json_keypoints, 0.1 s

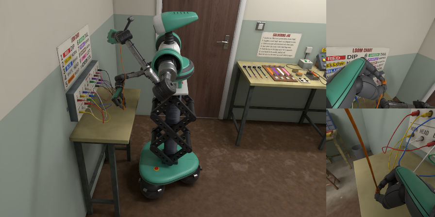R 325 167 873, -52 39 -76, 64 77 -4, 0, tips 14 35 124, 17 56 125, 6 44 66, -10 41 59, -21 40 53. L 317 200 1358, -14 -83 -54, -92 31 -24, 0, tips 15 -36 124, 16 -58 126, 7 -45 63, -10 -43 55, -22 -41 51. Base. Camera 35 1625 1768, 1 -85 -52, -100 -3 4
{"right": {"points": [387.7, 119.5, 963.5, 318.7, 158.8, 873.0, 331.4, 174.3, 872.2], "thumb": [14.4, 35.4, 123.9], "index": [16.6, 55.8, 125.4], "middle": [6.3, 43.8, 66.4], "ring": [-9.6, 40.6, 58.5], "little": [-21.2, 39.8, 53.4]}, "left": {"points": [333.2, 299.9, 1422.5, 307.6, 203.0, 1355.6, 326.1, 196.9, 1360.5], "thumb": [15.1, -36.1, 124.1], "index": [15.8, -57.8, 125.6], "middle": [6.6, -44.6, 62.7], "ring": [-10.0, -42.9, 55.4], "little": [-21.8, -41.4, 50.8]}, "base": [0.0, 0.0, 0.000]}

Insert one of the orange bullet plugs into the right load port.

{"right": {"points": [385.2, 119.6, 974.1, 318.1, 155.8, 880.9, 330.6, 171.4, 880.1], "thumb": [19.4, 62.4, 111.9], "index": [20.9, 29.5, 111.8], "middle": [6.3, 43.8, 64.0], "ring": [-9.6, 41.2, 57.5], "little": [-21.0, 40.3, 52.2]}, "left": {"points": [335.3, 300.0, 1415.1, 308.2, 202.6, 1349.7, 326.9, 196.7, 1353.8], "thumb": [16.7, -48.2, 120.0], "index": [17.9, -45.2, 121.5], "middle": [6.6, -44.7, 62.7], "ring": [-10.1, -43.1, 55.0], "little": [-21.4, -41.4, 50.9]}, "base": [0.1, -0.1, 0.000]}
